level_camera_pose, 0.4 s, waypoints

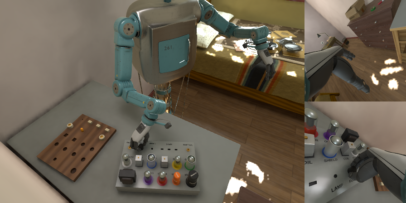R -74 739 455, 0 100 0, -81 0 -59, 18, tips 15 31 124, 24 63 125, 7 64 125. L 614 611 851, 0 100 0, -47 0 88, 96, tips 15 12 123, 21 -106 124, 4 -106 125. Base. Camera 816, -2 70 72, 100 3 0
R482685364500600500419500441018t500500500i500500500m500500500 L653653463500600500453500588096t500500500i500500500m500500500 B500500500

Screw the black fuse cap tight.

R482685364500600500429500430024t500496500i500504500m500504500
